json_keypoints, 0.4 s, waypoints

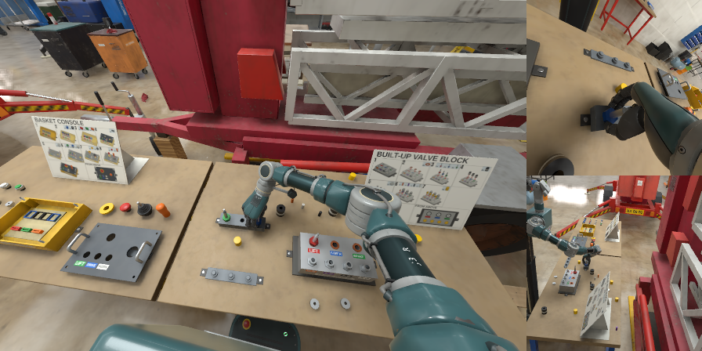R 445 101 45, 1 1 -100, -89 45 0, 26, tips 15 25 124, 24 66 125, 7 66 125, -10 40 66, -22 39 59. Base. Camera 131 14 698, 64 13 -76, 19 -98 0
{"arm": {"points": [443.6, 99.4, 164.8, 465.2, 90.4, 44.9, 424.3, 110.8, 44.7], "thumb": [14.8, 25.3, 124.5], "index": [23.8, 66.2, 125.2], "middle": [6.6, 65.8, 125.3], "ring": [-9.8, 39.9, 65.6], "little": [-21.6, 39.3, 59.5]}, "base": [0.0, 0.0, 0.000]}

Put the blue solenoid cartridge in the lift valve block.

{"arm": {"points": [444.0, 99.4, 172.0, 457.0, 94.8, 52.1, 433.3, 106.6, 52.0], "thumb": [16.8, 47.3, 117.5], "index": [22.8, 57.2, 122.1], "middle": [5.6, 55.8, 121.3], "ring": [-9.8, 39.9, 60.4], "little": [-20.4, 40.3, 55.4]}, "base": [-0.1, -0.1, 0.000]}
